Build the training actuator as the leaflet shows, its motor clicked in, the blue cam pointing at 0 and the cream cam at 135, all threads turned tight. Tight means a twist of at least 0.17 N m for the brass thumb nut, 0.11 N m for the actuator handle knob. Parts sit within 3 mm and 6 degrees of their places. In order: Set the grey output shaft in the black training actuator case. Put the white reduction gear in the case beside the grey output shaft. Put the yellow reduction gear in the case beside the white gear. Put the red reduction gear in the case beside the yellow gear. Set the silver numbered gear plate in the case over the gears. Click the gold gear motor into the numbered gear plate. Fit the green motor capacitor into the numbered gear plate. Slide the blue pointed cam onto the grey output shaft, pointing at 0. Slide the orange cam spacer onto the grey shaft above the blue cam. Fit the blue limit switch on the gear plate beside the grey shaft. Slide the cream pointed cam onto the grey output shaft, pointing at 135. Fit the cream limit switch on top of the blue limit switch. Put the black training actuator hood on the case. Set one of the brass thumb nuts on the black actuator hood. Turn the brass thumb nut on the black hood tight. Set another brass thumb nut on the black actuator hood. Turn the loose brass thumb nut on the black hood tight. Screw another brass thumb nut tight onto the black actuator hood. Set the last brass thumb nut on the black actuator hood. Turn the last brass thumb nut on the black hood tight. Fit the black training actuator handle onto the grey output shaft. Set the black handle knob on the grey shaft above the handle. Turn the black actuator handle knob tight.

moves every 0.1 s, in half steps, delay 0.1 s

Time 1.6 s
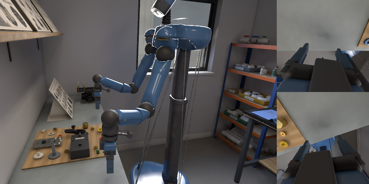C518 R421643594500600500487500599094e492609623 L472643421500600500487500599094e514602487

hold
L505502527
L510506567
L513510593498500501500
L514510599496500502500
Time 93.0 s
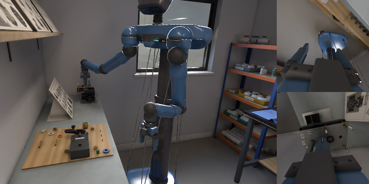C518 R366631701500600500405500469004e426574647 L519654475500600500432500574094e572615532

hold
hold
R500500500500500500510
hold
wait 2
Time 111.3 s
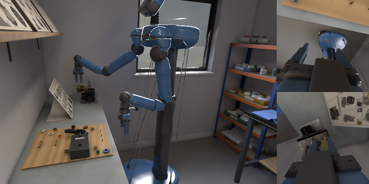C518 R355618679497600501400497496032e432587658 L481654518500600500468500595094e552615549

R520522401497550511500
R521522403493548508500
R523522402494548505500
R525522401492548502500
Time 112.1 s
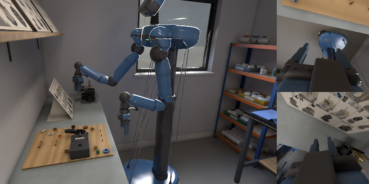C518 R365628635490599500424492565032e446601638 L481654518500600500468500595094e552615549

R526522403495550494500
R526522403495548491500
R526526407498546488500
R523530420501540488500
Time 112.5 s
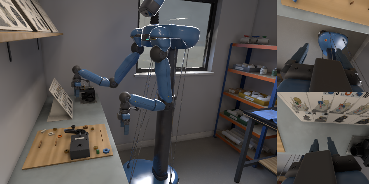C518 R371633614495600500453498588032e447601629 L481654518500600500468500595094e552615549

R514532454501524493500
R504530486
R500518500
R499506503
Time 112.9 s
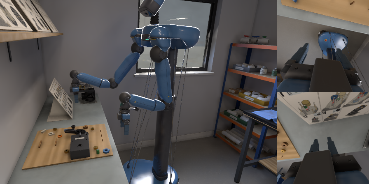C518 R373640605500600501467499594032e448601627 L481654518500600500468500595094e552615549

hold
hold
hold
B499503506
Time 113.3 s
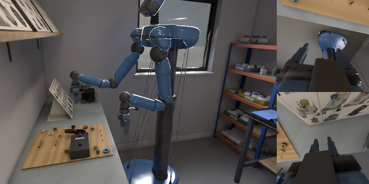C518 R373640605500600501467499594032e448601627 L481654518500600500468500595094e552615549

B497509518
B495515531
R505496493500500500500 B492521542
B490526551
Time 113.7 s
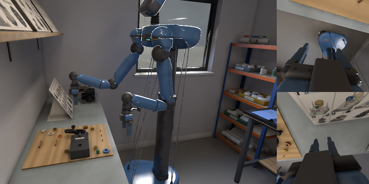C518 R375640591500600500460500592032e449601615 L489653512500600499462501592094e560615546

B489531560
B487533567
B486535572
B485536574
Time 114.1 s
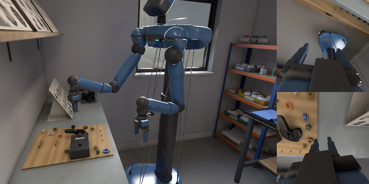C518 R390640549500600500443500582032e458601586 L517654493500600500445500583094e581615540

R502498504 B485536574
B486535573
B487533570
B488531563
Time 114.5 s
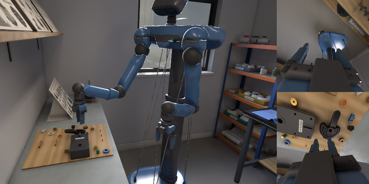C518 R417640505500600500426500567032e474601556 L553654479500600500427500569094e604615540

B489527555
B491522546
B494517536
B497512524
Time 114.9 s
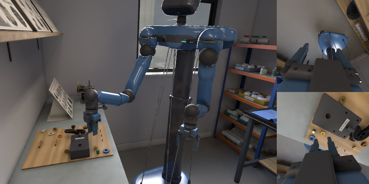C518 R442640478500600501416499555032e488601540 L580654475500600500417500556094e619615543

B499505511
hold
hold
hold
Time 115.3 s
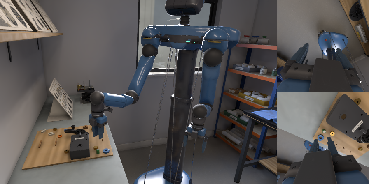C518 R446640474500600500415500552032e490601538 L585654474500600500416500554094e620615543

hold
hold
hold
hold
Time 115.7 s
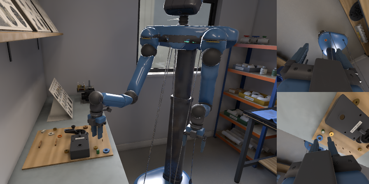C518 R446640474500600500415500552032e490601538 L584654474500600500416500554094e620615543

hold
hold
R496536502
R497572504
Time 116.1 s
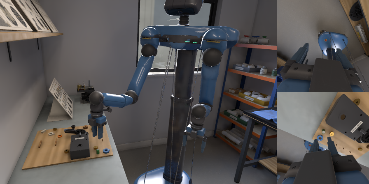C518 R446641474500600500415500552032e490601538 L584654474500600500416500554094e620614543

R500586504
R498578501
R498548501
hold
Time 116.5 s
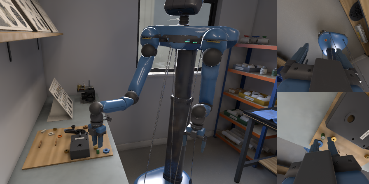C518 R445659474500600501415500552032e491602540 L584654474500600500416500554094e620615543

hold
R500498500500502500500
hold
R500498500
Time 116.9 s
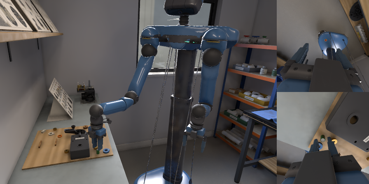C518 R445659474500600500415500553032e491602540 L584654474500600500416500554094e620615543

R500500500
R501512502
R501526502
R501530502
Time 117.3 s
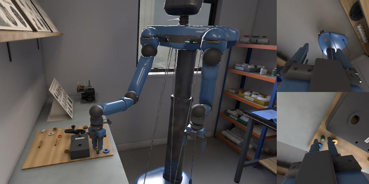C518 R445662475500600500415500553032e491602540 L584654474500600500416500554094e620615543

R500526500
R500516500
hold
hold
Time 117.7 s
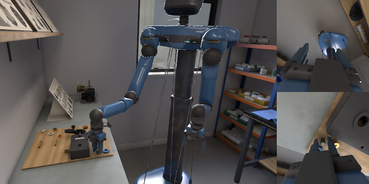C518 R445666475500600500415500553032e491602540 L584654474500600500416500554094e620615543

R500498500500500500468
hold
hold
hold
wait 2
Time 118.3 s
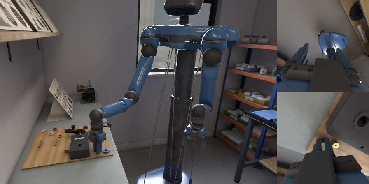C518 R445666475500600501415500553016e491602540 L584654474500600500416500554094e620615543

hold
hold
R500464500
R500428500
R501416502
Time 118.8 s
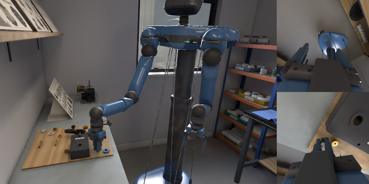C518 R445658474500600500415500553016e491602540 L584654474500600500416500554094e620615543

R501418502
R500418500
R500422500
R500454500
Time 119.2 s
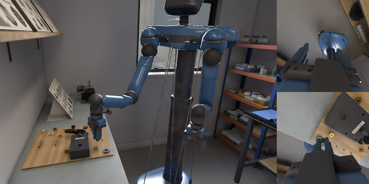C518 R445640475500600500415500553016e489601538 L584654474500600500416500554094e620615543

R500486500
hold
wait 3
B500499497
B501495489
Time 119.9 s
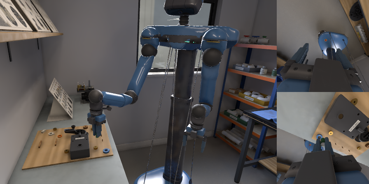C518 R445638475500600501415500553016e489601538 L584654474500600500416500554094e620615543

B502489477
B504482464
B505477453
B505472445
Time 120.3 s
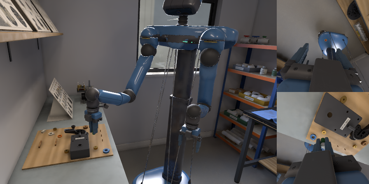C518 R433638488500600501420499560016e480601550 L572654476500600500420500561094e611614541

B505468437
B505466431
B505465427
B505464425
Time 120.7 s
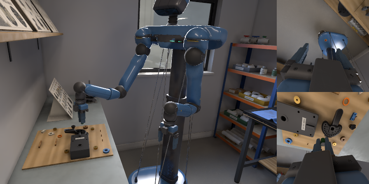C518 R406638525501600501434500575016e464600577 L539654485500600500434500575094e591615541

B505464426
B505465429
B505467433
B505471439
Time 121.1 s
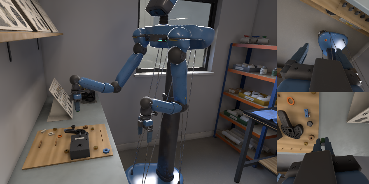C518 R386638571501600500452500588016e454601608 L507654503500600500453500588094e570615545

B504475447
B504480457
B503485469
B502491481
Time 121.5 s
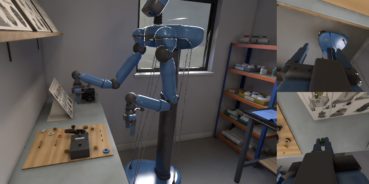C518 R379638605501600500466500594016e452601628 L488653519500600499467501594094e558615550

B501496492
hold
hold
hold
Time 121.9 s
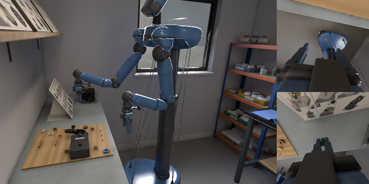C518 R378638609501600500468500595016e452601630 L485654521500600500469500595094e557615551

hold
hold
R489484544498500505500
R481468584498500510500
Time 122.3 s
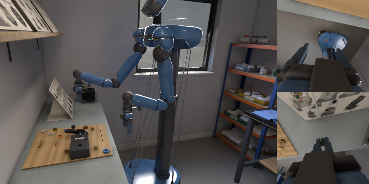C518 R378638610500600500468500595016e452601632 L485654521500600500469500595094e557615551

R478462600498500513500
R478462600500500513500
R477460598503500514500
R477460598502502512500
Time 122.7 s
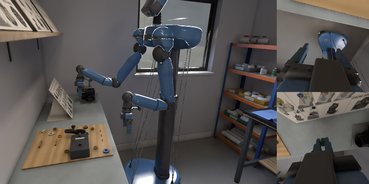C518 R373629632490599499468498595016e452602641 L485654521500600500469500595094e557615551

R477462598504502512500
R475462599505500509500
R477462598504500507500
R478462600505500506500
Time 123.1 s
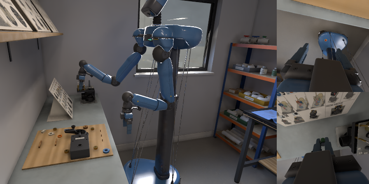C518 R367621654482598501469493595016e448599650 L485654521500600500469500595094e557615551

R480464599506502503500
R480462599505502502500
R481464601504500500500
R481472601503500494500
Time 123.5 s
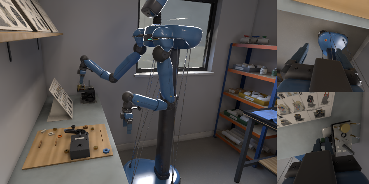C518 R363613676480598505470489595016e442593660 L485654521500600500469500595094e557615551

R483486597501502488500
R486506589498502483500
R492536558495500482500
R501560527495500482500
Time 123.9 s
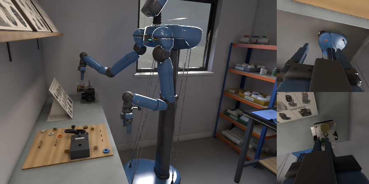C518 R360612697491599504469493595016e435582670 L485654521500600500469500595094e557614551

R504560507495500487500
R503544501498500492500
R502530499500500496500
R502520499499500498500
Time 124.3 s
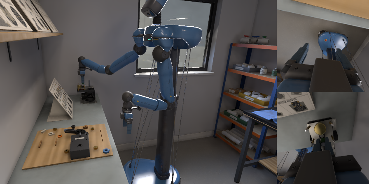C518 R360624699500600501469499595016e434580671 L485654521500600500469500595094e557615551

R500512500499500498500
R500508500
hold
hold
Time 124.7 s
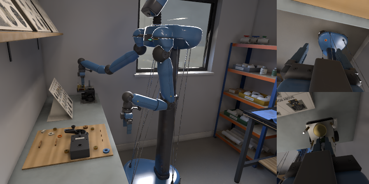C518 R360626699501600501469500595016e434579671 L485654521500600500469500595094e557615551

hold
hold
R502504499
R504508498
R502512499
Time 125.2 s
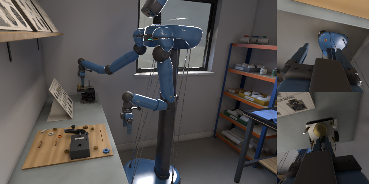C518 R360627699501600501469500595016e434580670 L485654521500600500469500595094e557615551

R500512500
R500508500
hold
hold
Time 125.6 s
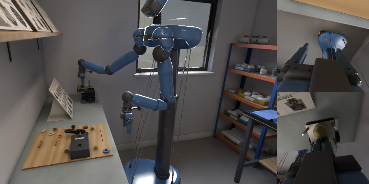C518 R360629698501600501469500595016e434580670 L485654521500600500469500595094e557614551

hold
R500508500
R501512502
R503512501
hold
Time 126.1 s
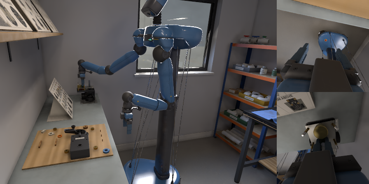C518 R360630698501600500469500595016e434581670 L485654521500600500469500595094e557615551

hold
R501502502500500500510
hold
hold
hold
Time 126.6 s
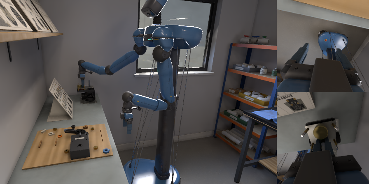C518 R360631698501600500469500595023e434581670 L485654521500600500469500595094e557615551

hold
hold
hold
hold
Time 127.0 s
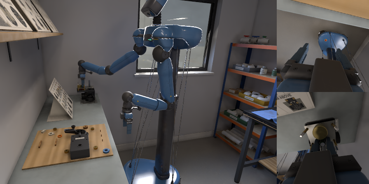C518 R360631699501600500469500595026e434581670 L485654521500600500469500595094e557615551

hold
R499498498
hold
hold
hold
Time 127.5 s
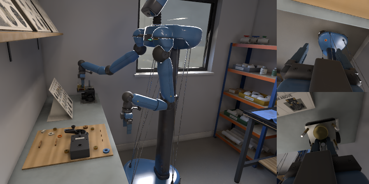C518 R360631698501600500469500595026e434581670 L485654521500600500469500595094e557615551

R502478499
R502454499501500502500
R501426493504500512500
R505412479508502523523
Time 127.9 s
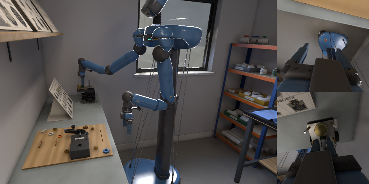C518 R360621698497600502469497595026e435582670 L485654521500600500469500595094e557615551

R520440451507510526500
R535484425502518521500
R542522412498520513500
R544546411495518503500
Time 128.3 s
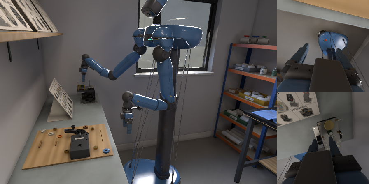C518 R366615683481598506481490598049e445595661 L485654521500600500469500595094e557615551

R543558414492518497500
R542558417493518495500
R545556418492516493500
R547556417493516490500
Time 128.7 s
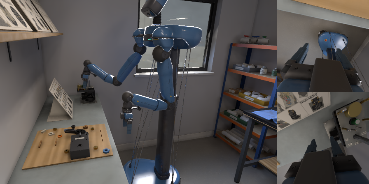C518 R376628665485599503494496600049e456604652 L485654521500600500469500595094e557615551

R546556415493518488500
R546554415493518488500
R545554418495516487500
R545556418497516486500
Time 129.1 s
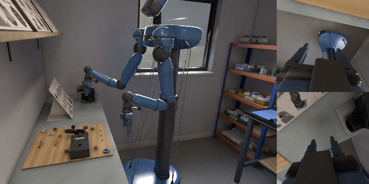C518 R386640646494600501507500600049e465609645 L485654521500600500469500595094e557615551

R545556418499518489500
R541550424499516494500
R525530453498510496500
R508510485
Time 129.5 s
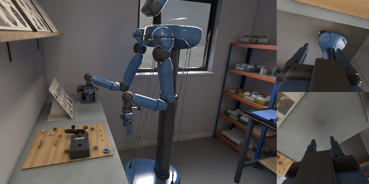C518 R394651631500600501518499598049e471611640 L485654521500600500469500595094e557615551

R500500500
hold
hold
hold
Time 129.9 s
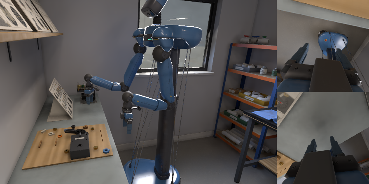C518 R394651631501600500518500598049e471611641 L485654521500600500469500595094e557615551

B500502503
B499506511
B498512522
B498517533
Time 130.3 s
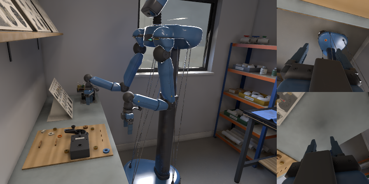C518 R394651624501600499515500599049e471611636 L489653517500600499466501594094e560615549

B497523543
B496528552
B495532560
B494534566
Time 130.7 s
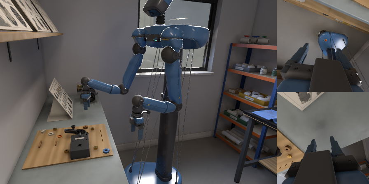C518 R398651590501600500499500600049e471611614 L508654499500600500451500587094e573615542

B493537572
B493538575
B493539576
B492539576
